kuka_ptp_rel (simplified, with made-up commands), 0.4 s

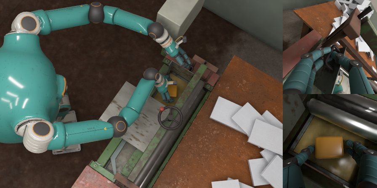R joints 87 20 -60 57 -145 75 -17, 687 -47 -26, 48 -14 -86, -27 -96 0, 84, tips 0 -51 145, 12 49 147, -12 51 146. L joints 87 35 -41 65 -112 49 -56, 754 14 162, 57 -57 -59, -25 -81 54, 0, tips 0 10 144, 12 -5 145, -12 0 144. Torso joints 412. Camera 351 -520 1592, 11 29 -95, 98 -20 5

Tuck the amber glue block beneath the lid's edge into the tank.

R: PTP_REL {A1 1.29, A2 2.35, A3 0.81, A4 5.79, A5 1.31, A6 4.71, A7 0.99}
R: GRIP(84.4)
R: SET_middle({middle_x 0.0, middle_y -2.6, middle_z 0.1})
L: PTP_REL {A1 -0.05, A2 0.04, A3 0.01, A4 0.08, A5 -0.01, A6 0.00, A7 0.03}
